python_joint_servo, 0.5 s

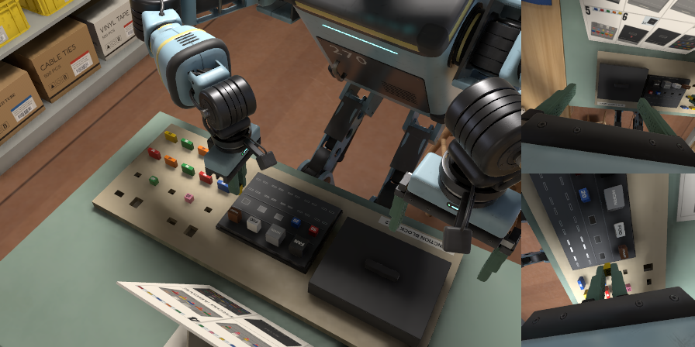R joints 131 19 -93 92 97 -89 -24, 524 -44 98, 0 0 -100, 99 12 0, 12. L joints 154 47 -97 80 108 -108 35, 555 332 285, 0 0 -100, 0 -100 0, 110. Torso joints 295. Camera 941 368 819, -49 -42 -76, -61 79 -3
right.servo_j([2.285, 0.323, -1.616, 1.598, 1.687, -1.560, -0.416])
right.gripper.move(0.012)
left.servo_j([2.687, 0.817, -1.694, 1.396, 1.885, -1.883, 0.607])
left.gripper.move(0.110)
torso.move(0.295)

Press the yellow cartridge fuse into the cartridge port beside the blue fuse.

right.servo_j([2.256, 0.117, -1.636, 1.500, 1.665, -1.518, -0.309])
right.gripper.move(0.000)
left.servo_j([2.691, 0.816, -1.692, 1.393, 1.887, -1.887, 0.607])
torso.move(0.293)
